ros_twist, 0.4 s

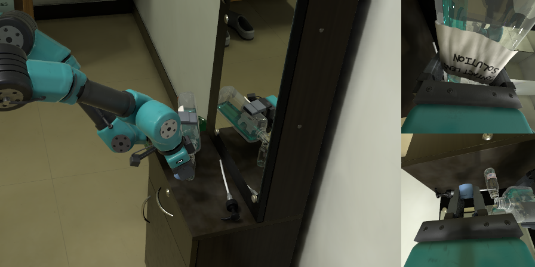R 893 -71 92, 40 8 -91, -20 98 0, 22. L 932 73 98, 100 -9 0, 0 -5 100, 84. Camera 643 -1311 1254, 17 75 -63, 98 -16 8

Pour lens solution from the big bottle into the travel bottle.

right_twist: {linear: {x: 0.000, y: 0.000, z: 0.000}, angular: {x: 0.00, y: 0.00, z: 0.00}}
right_gripper: {position: 0.016}
left_twist: {linear: {x: 0.000, y: 0.000, z: 0.000}, angular: {x: 0.00, y: 0.00, z: 0.00}}
left_gripper: {position: 0.078}
